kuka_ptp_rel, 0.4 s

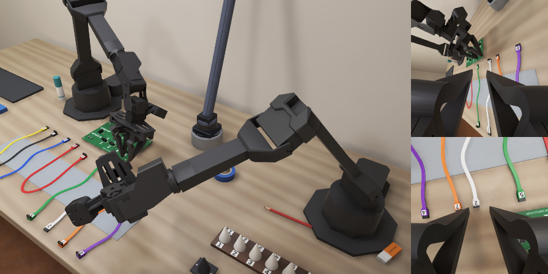R joints 72 15 105 -19 57 -91, 243 -99 60, 29 -1 -96, -12 -99 -2, 30. L joints 36 40 67 63 89 1, 357 26 139, -62 -65 -44, 4 54 -84, 20. Camera 746 527 691, -65 -47 -59, -58 82 0

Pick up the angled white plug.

R: PTP_REL {A1 0.55, A2 1.97, A3 0.92, A4 -1.46, A5 -2.77, A6 -2.93}
L: PTP_REL {A1 1.23, A2 5.56, A3 -8.79, A4 0.22, A5 3.78, A6 -0.88}
L: GRIP(20.5)
